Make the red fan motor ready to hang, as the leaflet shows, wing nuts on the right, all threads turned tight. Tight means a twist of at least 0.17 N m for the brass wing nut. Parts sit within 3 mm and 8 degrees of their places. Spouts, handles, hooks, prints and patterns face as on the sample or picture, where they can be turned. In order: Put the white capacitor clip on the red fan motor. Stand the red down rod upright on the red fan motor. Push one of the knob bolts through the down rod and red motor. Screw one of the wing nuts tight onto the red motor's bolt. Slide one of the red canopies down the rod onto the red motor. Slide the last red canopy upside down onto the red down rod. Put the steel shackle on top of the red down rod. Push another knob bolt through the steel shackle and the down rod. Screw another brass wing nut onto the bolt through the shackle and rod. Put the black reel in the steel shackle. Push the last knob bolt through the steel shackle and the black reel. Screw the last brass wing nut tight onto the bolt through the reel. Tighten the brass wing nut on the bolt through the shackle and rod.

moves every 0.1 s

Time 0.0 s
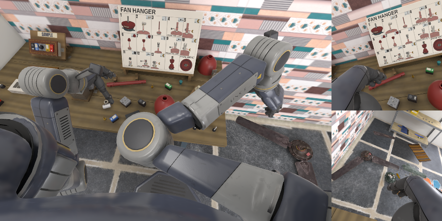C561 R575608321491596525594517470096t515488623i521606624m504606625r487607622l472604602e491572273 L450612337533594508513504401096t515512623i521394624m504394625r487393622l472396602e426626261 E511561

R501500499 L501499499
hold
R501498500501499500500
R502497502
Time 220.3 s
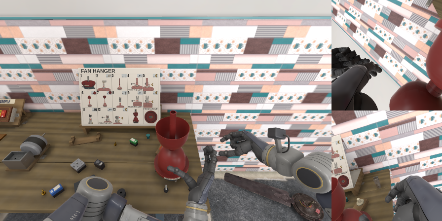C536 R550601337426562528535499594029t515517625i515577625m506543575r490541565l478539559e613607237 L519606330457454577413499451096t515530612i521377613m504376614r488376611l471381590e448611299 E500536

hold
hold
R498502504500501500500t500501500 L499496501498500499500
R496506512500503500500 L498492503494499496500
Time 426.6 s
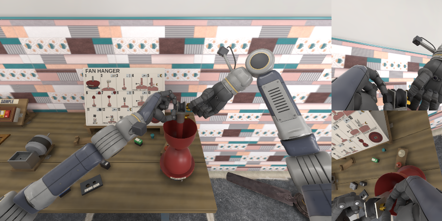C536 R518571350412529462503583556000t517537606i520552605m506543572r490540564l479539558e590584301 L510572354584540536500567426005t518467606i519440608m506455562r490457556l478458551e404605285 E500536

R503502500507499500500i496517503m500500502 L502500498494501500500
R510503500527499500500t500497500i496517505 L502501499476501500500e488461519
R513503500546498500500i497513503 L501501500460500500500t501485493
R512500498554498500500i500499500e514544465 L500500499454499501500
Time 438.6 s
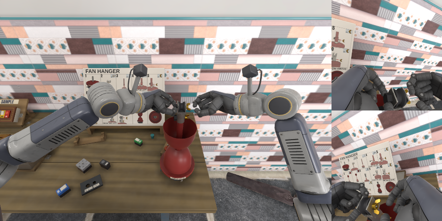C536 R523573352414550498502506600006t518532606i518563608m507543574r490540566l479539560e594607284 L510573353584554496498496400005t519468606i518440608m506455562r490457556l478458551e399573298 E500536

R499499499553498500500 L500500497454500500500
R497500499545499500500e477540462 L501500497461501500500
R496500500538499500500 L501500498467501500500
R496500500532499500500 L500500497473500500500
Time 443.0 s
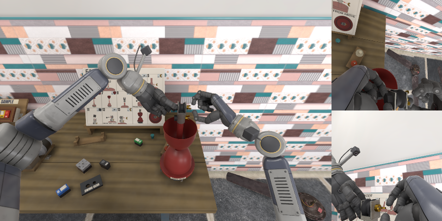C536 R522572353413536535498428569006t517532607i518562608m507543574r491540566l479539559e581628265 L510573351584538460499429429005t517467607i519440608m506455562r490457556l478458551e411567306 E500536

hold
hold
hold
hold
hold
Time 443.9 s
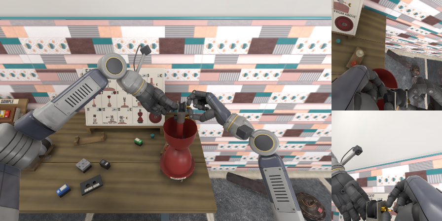C536 R518572354413536534498428570000t517536607i519559608m507543574r491540566l478539559e581627266 L510572351584538461499429429005t518468607i518440608m506455562r490457556l478458551e411567306 E500536

R497500498485500500500t501501498i501496498m500500499r500500499l501500499e504493511 L501500498513500500500
R498500498471500500500m500500498r499500498l501500498 L501500498525500500500
R498500498464501500500t501503498i500495498m500500497r500500497l500500497 L500500499531500500500i502511494
R498501498455502499500t501504498i500494498m500500497r500500497 L500500500538500500500e480511485
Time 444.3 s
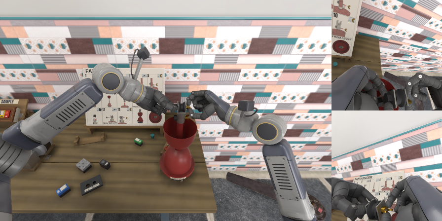C536 R517572353413547516499465594001t517535605i518558607m507543571r490540563l479540557e586621275 L510573352584550478499462408005t518468606i518440608m506455562r490457556l478458551e405570303 E500536

R499501498447502499500t502505498m500500497r500500497l500500498 L500501500545499500500
R499501497444502499500t501505498i501493497m500500497r500500497l501501498 L500500500547499500500
R499501497445502499500t501506498m500500497l501501498e505447539 L500500500546500500500
R499500497446502499500t501507497i502492496m500500497r500501498l500501498 L501500499545500500500
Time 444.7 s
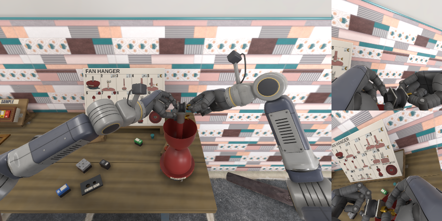C536 R517573352413544479502546589001t517535605i518558608m507543568r490540560l479540555e592599293 L510573353584552515499531405005t519468606i518440608m506455562r490457556l478458551e398581295 E500536

R499500497446502499500r500501498l500501498 L501499499545500500500
R499500497457501499500e491467520 L501499499537500500500
R499499497479500500500t502509496i501490495m500501498r499501498l500500498 L501500499519500500500
R499499497494500500500
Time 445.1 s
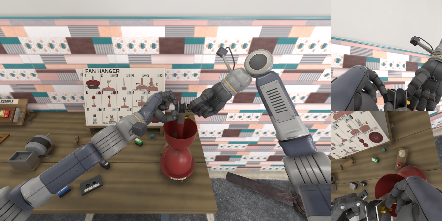C536 R518572350413529461503583556001t517535605i519558608m507544565r490542558l478541553e589585301 L510572354585541535498567426005t519468606i518440608m506455562r490457556l478458551e402602286 E500536

hold
Rt502510496m500501498r500501498l500501499 L500500500500499500500
hold
hold
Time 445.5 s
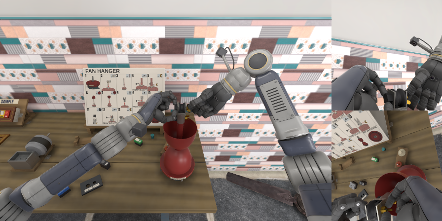C536 R517572350413529461503583555001t517535605i518558608m507545563r490542556l478542551e589585301 L510572354584541535499568426005t518468606i518440608m506455562r490457556l478458551e402603286 E500536

hold
hold
Ri502489494
hold
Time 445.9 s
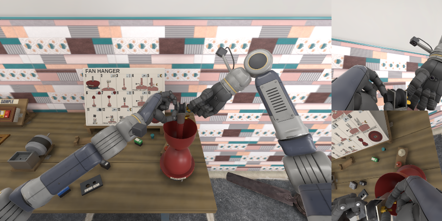C536 R517572350413529461503583555001t517535605i518558608m507545563r490542556l478542551e589585301 L510572354584541535499568426005t518468606i518440608m506455562r490457556l478458551e402603286 E500536

hold
hold
hold
hold
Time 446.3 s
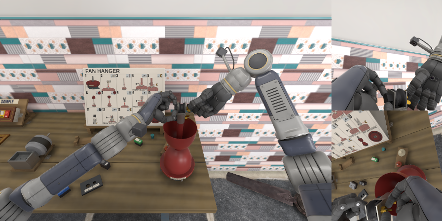C536 R517572350413529461503583555001t517535606i518558608m507545563r490542556l478542551e589585301 L510572354584540535499568426005t518468606i518440608m506455562r490457556l478458551e402603286 E500536

hold
Lt500491496i502512493
hold
hold
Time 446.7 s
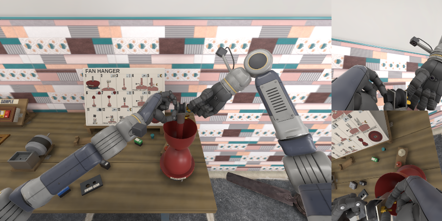C536 R517572350413529461503583555001t517535606i518558608m507545563r490542556l478542551e589585301 L510572354584540535499568426005t518468606i518440608m506455562r490457556l478458551e402603286 E500536

L501501500
hold
hold
R500500499t501507497i502491494
R503500499505500500500t501503499i501496498 L501501500496500500500t501487494i503515490
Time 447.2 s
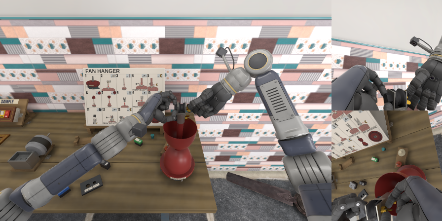C536 R518572350413529461503583555001t518535606i518558608m507545563r490542556l478542551e589585301 L510572354584540535499568426005t518468606i518440608m506455562r490457556l478458551e402603286 E500536

R508500499523499500500t500499500i500501500 L501500501480500500500t501486494
R514500499542498500500t500498500i500502500e519529474 L500501501463499500500t501490496i503512493e486440525
R514500499551498501500t499496501i499504500e517539467 L500500499457499500500t500492496i499510494
R508500498552498501500t499498500i499504500m500499505r500499504l500500502e507546465 L500500499457499500500e503455520
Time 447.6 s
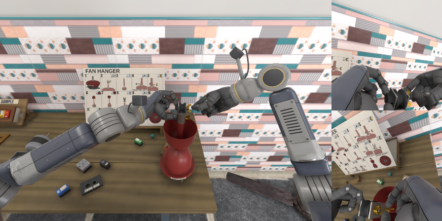C536 R522573351413546480501543590004t518533606i518560608m507545563r490543556l478542551e595596292 L510573353584552514499528404005t517468607i521440608m506455562r490457556l478458551e398582294 E500536

R503500499552498500500t500499500m500498507l501498505e495552462 L500501499455500500500t501491496
R500499500555498500500m500498507r500497505l500499503 L500501498452501500500t502491496i502511493
R498499500552498501500m499500506r500499505l501498505e477552457 L500500498455501500500t502489495i503513493
R497500499544499501500t500499501m499500504r500499505e479539463 L501500497462501499500t502488494i503513492
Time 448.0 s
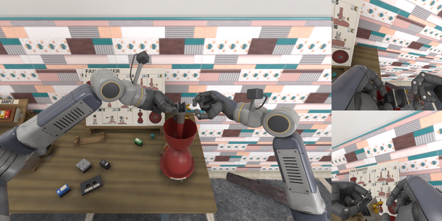C536 R523573353414547516498465594005t518533606i518562608m507543571r490540562l478540555e589619274 L510573352584550478499460408005t517468606i518440607m506455562r490457556l478458551e405570302 E500536

R496500499538499501500m500500502r500501503 L501500497468500499500t502486493i503515491
R496500499531499500500m500500502r500500502l500500502 L500499497474500500500
R498500500517500500500 L500499498486501500500
Rr500500501
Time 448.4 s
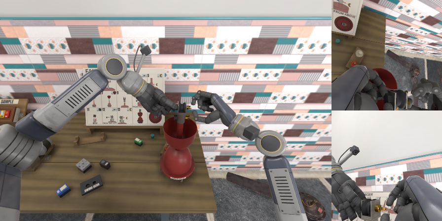C536 R521572353413536534498428570006t518532607i518562608m506543574r490540565l478539559e581628265 L510573351584538461499429429005t517468607i519440608m506455562r490457556l478458551e411568306 E500536

hold
hold
hold
R490499499500499500500
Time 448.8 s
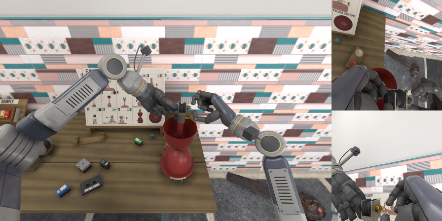C536 R521572354413536534498428569006t518531607i518562608m506543574r490540566l478540559e581628265 L510573351584538461498429429005t518468607i518440608m506455562r490457556l478458551e411568306 E500536

R482499499
R486499499
hold
hold
R499500498
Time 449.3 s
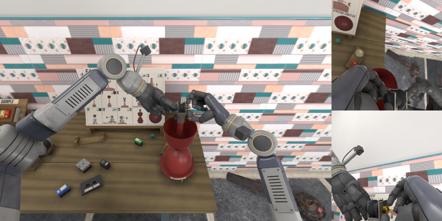C536 R517572354413536534497428569006t517531607i518562608m506543574r490540566l478540559e580628266 L510573351584538461499429429005t518468606i518440608m506455562r490457556l478458551e411568306 E500536

hold
Rt500505499i501495500
L501500499500499500500
R499500498498499500500 L501500499510499500500
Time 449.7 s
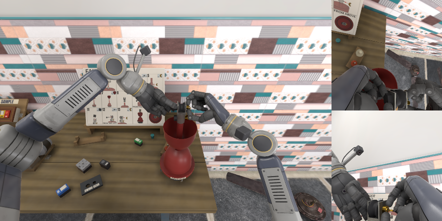C536 R517572354413536534498428570002t517535606i518559608m506543574r490540566l478540559e580628266 L510573351584538462499431428005t518468606i518440608m506455562r490457556l478458551e411568306 E500536

R498500498495499500500t500498500i499500500 L501501499528499501500
R498500498493500500500t501503498i501495498m500500499r500500499l501500499 L501501499541499501500e478509485
R498501498492500499500t502508495i502490495m500500497r500500497l501500497 L500501499545500501500
R498501499491500499500t502513493i503487493 L500501500545500501500
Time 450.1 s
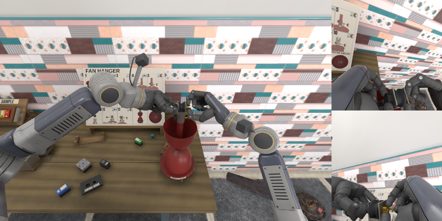C536 R517572354413539530497436577001t518535606i519559608m506543572r490540564l479540557e582626269 L510573353584553491500483401005t518468606i518440608m506455562r490457556l478458551e402572300 E500536

R498501499491500500500t501511494m500500497r500500497e507492505 L501500500545500501500
R499501498492500500500t501511494i501486492m500500497r500500497l500500498 L501500500545500500500t501487494i503514491
R498501497492500499500m500500497l500500498 L502500499545500500500
R497500496494499499500m500500497r500500497l500501498 L502499498535500500500
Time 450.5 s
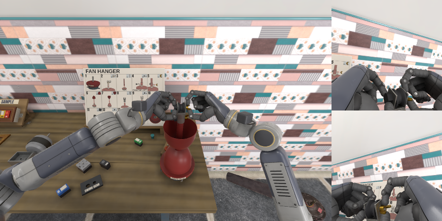C536 R517573354413542527499445583000t518535606i527558607m506543569r490540561l479540555e584624271 L510573354584549522500541409006t519468606i518440608m506455562r490457556l478458551e399590292 E500536

R496500496497499499500t501512493m500500497r500500497l500501498 L502499499518500500500
R497500496
Rt503513492m500500497r500501497l500501498
hold
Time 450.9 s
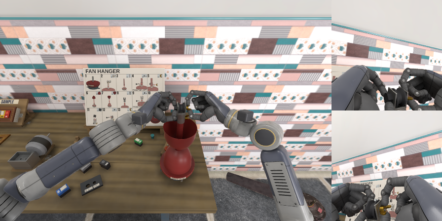C536 R517573354413542526499447585000t517535606i528557607m506543565r490541558l478541553e585623271 L510573354584546529500554416006t520468606i518440608m506455562r490457556l478458551e400597289 E500536

R496500496488499499500t504515491i494487492m500501498l500501498e499494513 L502499500505500500500t498486494i503515490
R496500496467499499500m500501498r500501499e507476533 L502499500513500500500
R496501497464500499500 L502499499515500500500
R498502498480501498500i501486493m500501499r499502499
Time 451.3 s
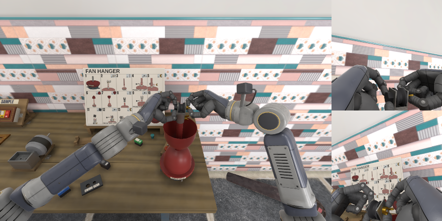C536 R517572353413549508499482598001t515535605i518559607m506544563r490542556l478542551e587616281 L510573354584541536500566425006t520467606i520439608m506455562r490457556l478458551e402603286 E500536

Rt507515492i502487493
hold
R498502499
Rt504515492i497485491
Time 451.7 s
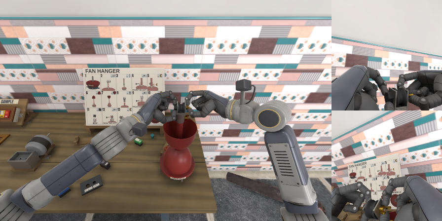C536 R517573353414550508500485599002t519534606i526557607m506545563r490543556l478542551e588614282 L509573354584541536500566425006t520468606i520440608m506455562r490457556l478458551e402604285 E500536

hold
hold
Rt506515492i499486492
hold
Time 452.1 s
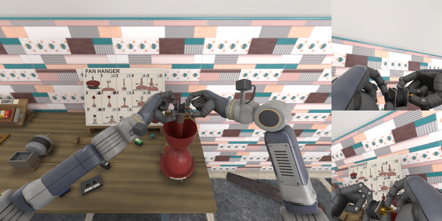C536 R517573353413550508499484599002t516535606i520558607m506545563r490543556l478542551e588614282 L510573354584541536500566425006t519468606i520440608m506455562r490457556l478458551e402604286 E500536

Ri500487493
hold
hold
hold
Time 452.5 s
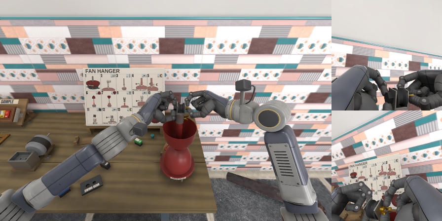C536 R517573352414550507499484599002t519534606i523558608m506545563r490543556l478542551e588614282 L509573355584541536501566425004t517466606i521441606m506455562r490457556l478458551e403604285 E500536

hold
Rt505514493i498487492
R498499499501500500500 Lt502491496i500511494
R498500499505499500500 Lt501498499i500503499
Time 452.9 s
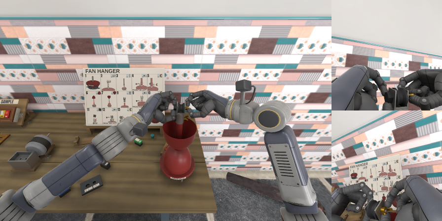C536 R517572352413549508499482598002t517534606i520558607m506545563r490543556l478542551e588614282 L510573355584541536501566425003t517466605i520441607m506455562r490457556l478458551e403604285 E500536

R499501500508499500500i500489494 L502498496500501501500t500501500i500499500
R499502499508500500500 L501498497495501500500t500503500i501498500
R499502499507501500500i502491495 L500497497487501499500t500504501i501498499
L500497497473500500500e486450520
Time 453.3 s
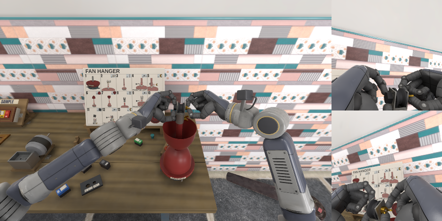C536 R517572353413548513499471596002t518534606i518558607m506545563r490543556l478542551e586618279 L510573354584544532500559419007t516469606i520438607m506455562r490457556l478458551e401599288 E500536

L500498498462500500500t500502500
L501499498470500500500t501502500
Ri502489494 L501499497487500500500
hold
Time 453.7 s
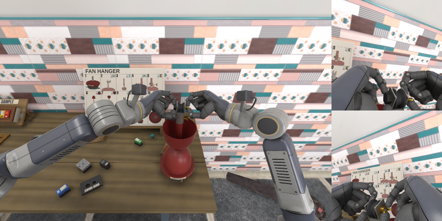C536 R517573353413548514499470595002t519535606i520558608m506545563r490543556l478542551e586618278 L510573353584553512500522402009t516470605i521437606m506455562r490457556l478458551e397580294 E500536

hold
Lt502501500
Ri501488493 Li500500501
Lt502501501
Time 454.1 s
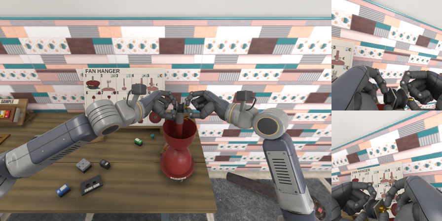C536 R517573353413548514499470596002t520535606i522558608m506545563r490543556l478542551e586618278 L509573353584553512500522402010t517471605i521438606m506455562r490457556l478458551e397580294 E500536

Ri500487492
R498499498500499500500i496486491 Li500498501
hold
Ri502490495
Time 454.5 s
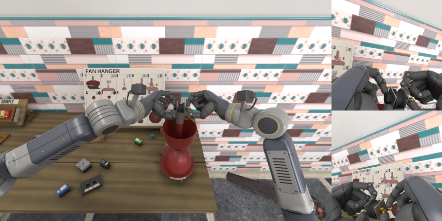C536 R517573353413548514498470595002t519534606i518558607m506545563r490543556l478542551e586618278 L509573353584553512500522402010t517470605i521436607m506455562r490457556l478458551e397580294 E500536

Rt505518489i503486492 Lt501497501i497499501m500502512r500503511l501503509
R498501499499499500500t505522486i504483489 L502499499501499500500t501496501
Rt505522485i504482488 Lr500502509
R497501498t504523485i504481488 L502500498t501497501i499500500
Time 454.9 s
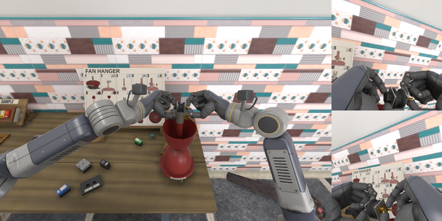C536 R517573353413548513498470595002t520535606i518558607m506545563r490543556l478542551e586618278 L510573353584553513501522403006t517467605i518435608m506457574r490460566l479461559e398580294 E500536

R497501498500499500500
Lt501498501
L502500499
hold
R497501498495500500500 Lt502498498i501507497m500500499r500500499l500499499
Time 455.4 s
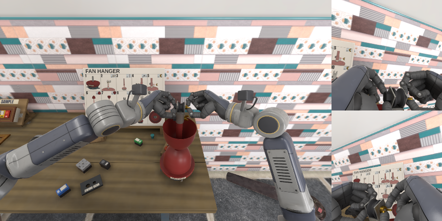C536 R517573353413548513497470595001t520535607i519558608m506545563r490543556l478542551e586618278 L510573353584553513501522403004t516465605i518435608m506457574r490460566l479461560e398581294 E500536

R497501498486500499500 L502500499502500500500t503489494i503515492m500500497r500500497l500499498
R497501498480500499500 L502500499504500500500t504482489i504521487l501500497
R497501498477501499500 L501500499504500500500m500500497r500500497l501500497
R497501497479501499500 L501499498504500500500t503480489i503520488m500500497r500500497e502502500
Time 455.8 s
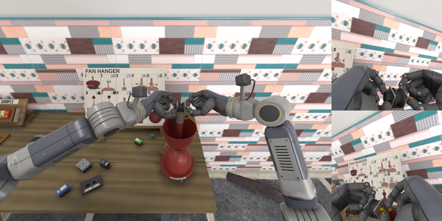C536 R517573353413550501498495600002t519535607i519558607m506545563r490543556l478542551e589611285 L510573353584552514501525403003t517465604i519437607m506457571r490460563l479461557e398582294 E500536

R497501497488500500500 Lm500500497r500500497l501500498e500500500
Lm500500497r500500497l500500498
L502499499t503481489i503521487m500500497r500500497l500500498
Rt506524483
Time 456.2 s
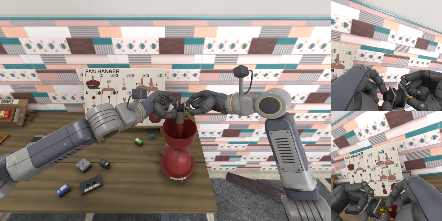C536 R517573352413550497499504600002t518535607i519558607m506545563r490543556l478542551e589609287 L510573353584552515501527404003t517464605i519437608m506457567r490460560l479461554e397582294 E500536

R497501498496500499500 Lm500500497r500499497l500499498
R497501498490500499500 L501499499502500500500
R497501497485500499500e504484511 L501499499503500500500
R497501497483500499500 L501499499504500500500m500499498r500499499l500499499
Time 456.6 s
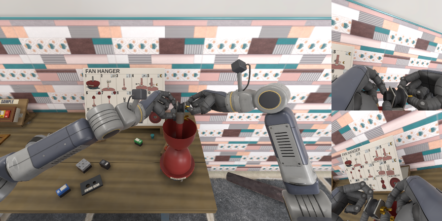C536 R517573352414549491499516599002t518535607i519558607m506545563r490543556l478542551e590605290 L509573353584552516501528404003t517464605i519437608m506457565r490459557l479460552e397582294 E500536

R497501497485500500500
hold
L502499498m500499499r499499499l500499499
hold
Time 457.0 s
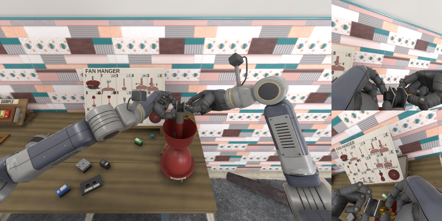C536 R517572352413548486499528596002t518535607i519558607m506545563r490543556l478542551e590601292 L509573353584552517501530404003t517464605i518437608m506455563r490458557l478459551e397583293 E500536

hold
hold
R497501497491500499500
R497501497484500499500t506525482i504480487 Lt503480488i504522485r500499500
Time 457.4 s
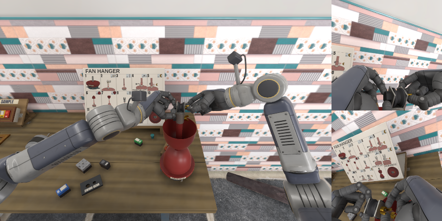C536 R517572352413547482500535594002t517535607i519558607m506545563r490543556l478542551e590600293 L509573353584552517501530404004t517464605i518437608m506455562r490458556l478458551e397583293 E500536

R497501497482500499500t506525481 L502499499
R497501497482500499500i504479487
R498501497488500499500
hold
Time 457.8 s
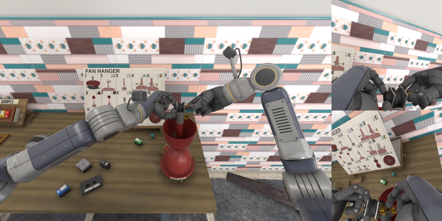C536 R517572352413543475500551586002t517535607i519558607m506545563r490543556l478542551e589595296 L510573353584552517501530404004t517464605i518437608m506455562r490457556l478458551e398583293 E500536

L502499499
hold
R497501497497499500500
R497501497493499499500
R497501497488500499500
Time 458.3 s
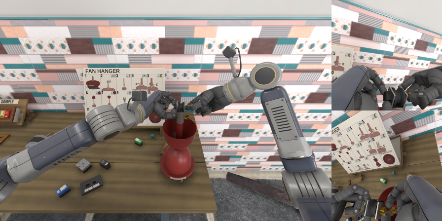C536 R517572352413542473500555584002t516534607i519558607m506545563r490543556l478542551e589594297 L510573353584552517501530405004t517464605i518437608m506455562r490457556l478458551e397583293 E500536

R497501496485500499500
R497501496485500499500i504480489
R497501496490499499500
hold
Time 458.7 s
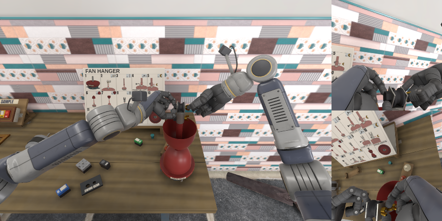C536 R517572351413537467501568573002t515534607i519557607m506545563r490543556l478542551e588591300 L510573353584552517501530405004t517464605i518437608m506455562r490457556l478458551e398583293 E500536

R498501496
hold
R498501496499500500500t509524482i504482491e502499499 Lt503482490i504521487
R499501497506499500500t509522484i503485493 L501499500500499500500t503484492i504518489
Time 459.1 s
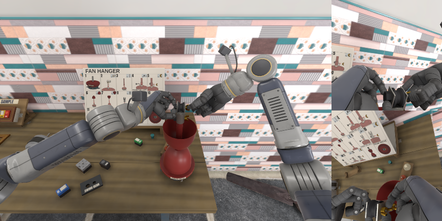C536 R517572351413537467501568573002t515534607i519558607m506545563r490543556l478542551e588590299 L510573353584552517501530405004t517465605i518437608m506455562r490457556l478458551e398583293 E500536

R500500497512498500500t509520486i503487495 L501499499498499500500t502486493i503517490
R500500497510497500500t508519487i502488495 L501499498498498500500t502487494i503515491
R499501498506496500500t508518488i502489496 L500499499500496500500t502488494i503514491
R499501499503496500500t507517489 L500499499501496500500t501490496i500512493
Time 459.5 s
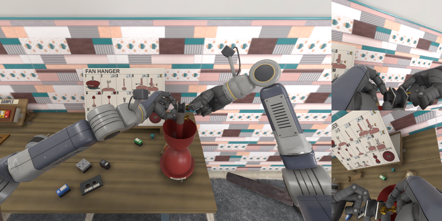C536 R517572351414542470498556583002t517535607i518558607m506545563r490543556l478542551e589593298 L510573353583552518504527404004t517465605i518437608m506455562r490457556l478458551e398583294 E500536

Rt507516489i502490496 L500499499t502491496
Rt506516490
R499500497
Rt505515491
